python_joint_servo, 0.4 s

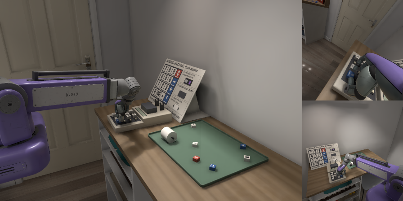R joints -17 81 22 38 -76 -75, 487 261 53, -13 0 -99, 5 100 -1, 7, tips 18 28 104, 18 66 105, 7 33 76, -8 28 67, -18 31 59. Torso joints 695. Base. Camera 163 -818 558, 40 85 -34, 90 -44 -4
arm.servo_j([-0.304, 1.405, 0.022, 0.658, -1.332, -1.308])
arm.gripper.move(0.007)
arm.move_thumb(0.018, 0.028, 0.104)
arm.move_index(0.018, 0.066, 0.105)
arm.move_middle(0.007, 0.033, 0.076)
arm.move_ring(-0.008, 0.028, 0.067)
arm.move_little(-0.018, 0.031, 0.059)
torso.move(0.695)
base.move(0.000, 0.000, 0.000)

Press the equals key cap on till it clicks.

arm.servo_j([-0.324, 1.420, 0.027, 0.526, -1.377, -1.256])
arm.gripper.move(0.015)
arm.move_thumb(0.017, 0.024, 0.104)
arm.move_index(0.017, 0.071, 0.105)
arm.move_middle(0.007, 0.036, 0.086)
arm.move_ring(-0.008, 0.031, 0.076)
arm.move_little(-0.018, 0.031, 0.066)
